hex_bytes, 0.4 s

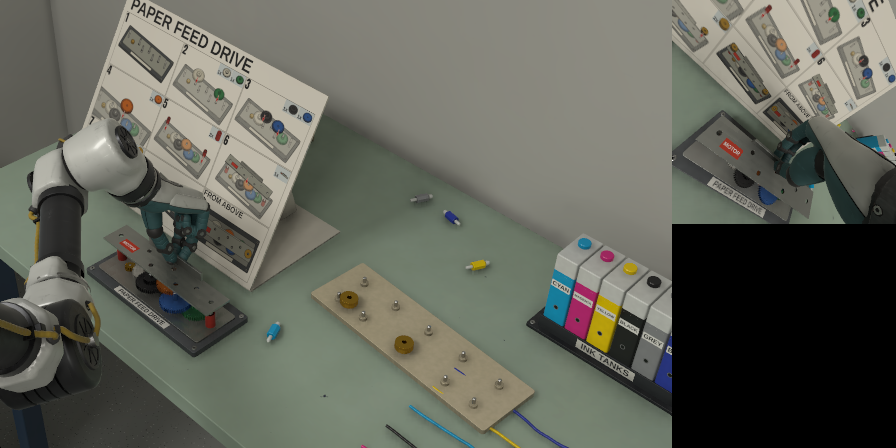R -178 969 1117, 8 98 -17, 65 8 75, 0, tips 15 39 124, 23 54 125, 7 53 125, -11 43 56, -22 42 51. Base. Camera 1042, 3 63 78, 100 -5 0

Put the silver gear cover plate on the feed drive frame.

81D7F98367F17EA804FFF800800800800800800800800800800800800800800800800800800
